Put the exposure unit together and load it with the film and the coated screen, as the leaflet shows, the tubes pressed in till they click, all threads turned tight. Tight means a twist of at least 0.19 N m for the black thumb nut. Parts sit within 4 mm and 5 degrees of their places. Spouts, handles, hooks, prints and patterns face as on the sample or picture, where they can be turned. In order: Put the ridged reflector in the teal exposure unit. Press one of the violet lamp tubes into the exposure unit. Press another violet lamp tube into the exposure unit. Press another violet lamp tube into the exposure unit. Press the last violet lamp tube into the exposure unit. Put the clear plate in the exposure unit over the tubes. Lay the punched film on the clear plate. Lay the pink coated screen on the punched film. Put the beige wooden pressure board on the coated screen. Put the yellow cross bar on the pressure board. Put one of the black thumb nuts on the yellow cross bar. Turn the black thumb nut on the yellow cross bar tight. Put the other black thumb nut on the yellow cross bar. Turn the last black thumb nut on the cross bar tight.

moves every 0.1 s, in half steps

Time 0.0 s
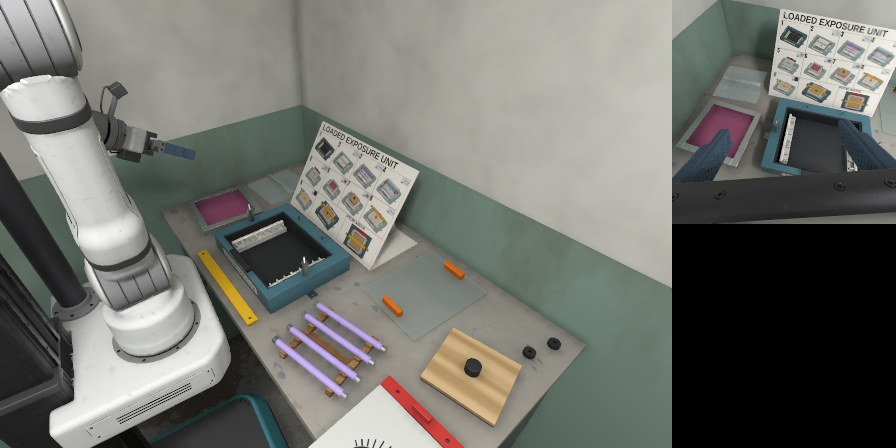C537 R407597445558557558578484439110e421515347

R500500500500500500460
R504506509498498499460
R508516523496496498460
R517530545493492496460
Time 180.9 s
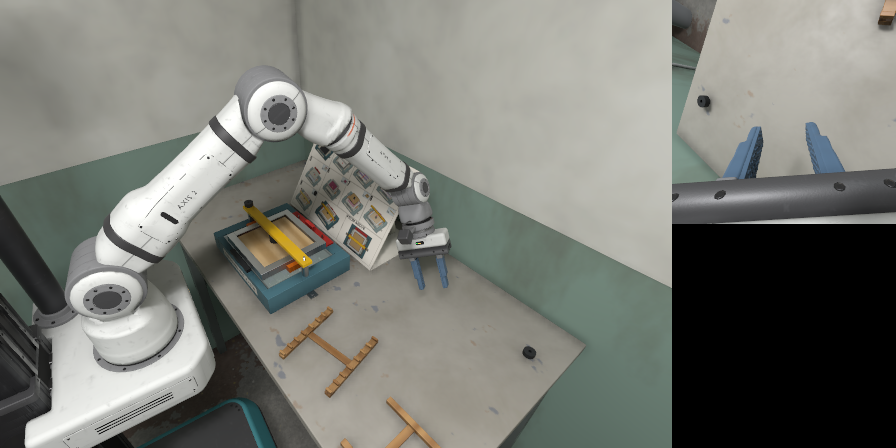C537 R554661396526586457412540526044e472550393

R553510469483466511500
R554508470483468511500
R552508471484470509500
R532506483490480506500
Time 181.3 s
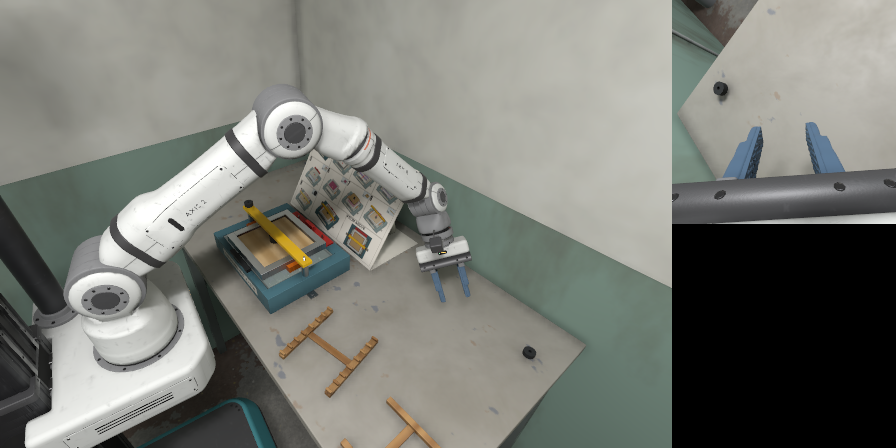C537 R565663390529583453406534501044e478557392

hold
R500498500
hold
R504500497500498500500
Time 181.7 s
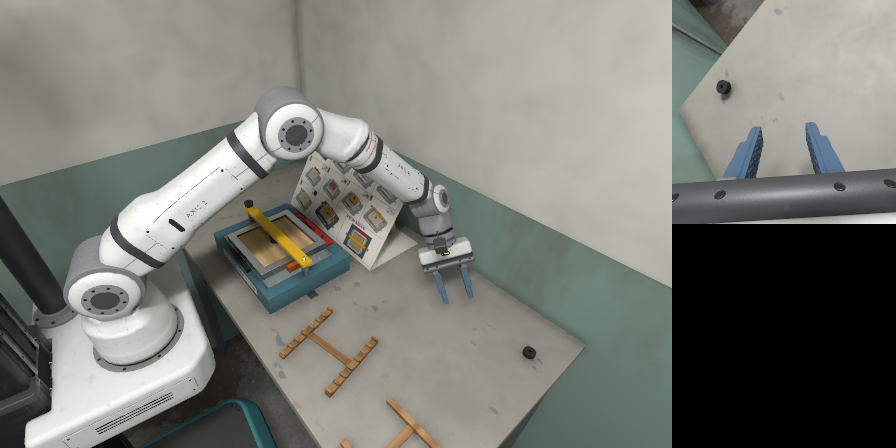C537 R565663390530583453406533499044e478557391

R523504487494488503500
R543508475486476509500
R554510470481470510500
R556510471480468512500
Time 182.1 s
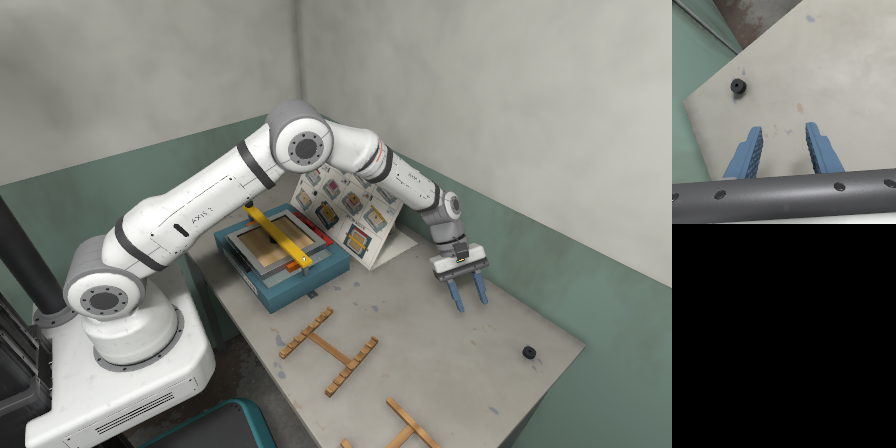C537 R574665385533580451406526480044e482562390

R554508470480470512500
R554510470480470512500
R556510471478470511500
R556510471479470509500
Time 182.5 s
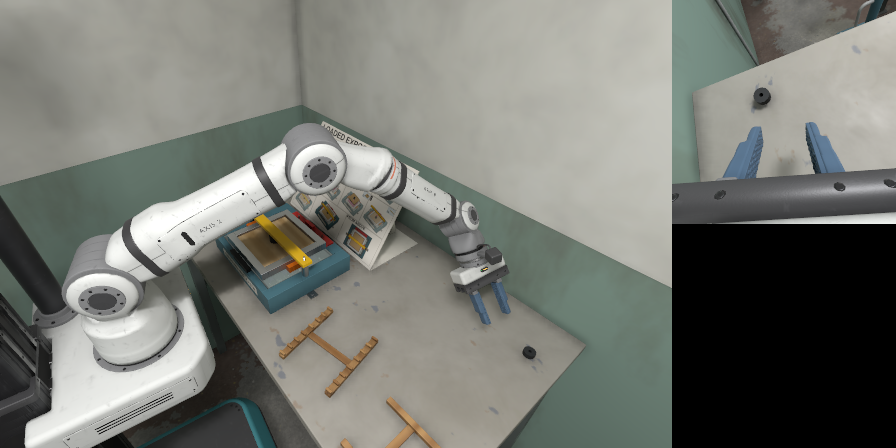C537 R586667378537576447411513457044e488572388

R556508471479470509500
R551508473479472509500
R539506478485480508500
R526504485488488505500
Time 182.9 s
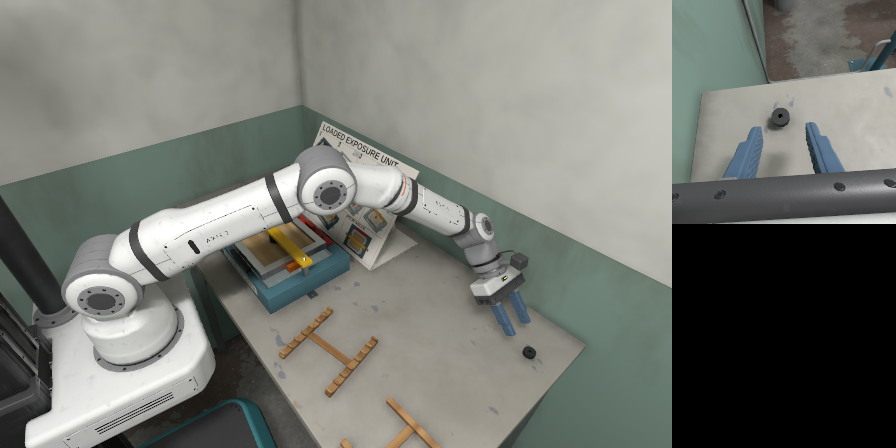C537 R596669373541572444419500441044e492581386

R513500493495494502500
hold
hold
hold
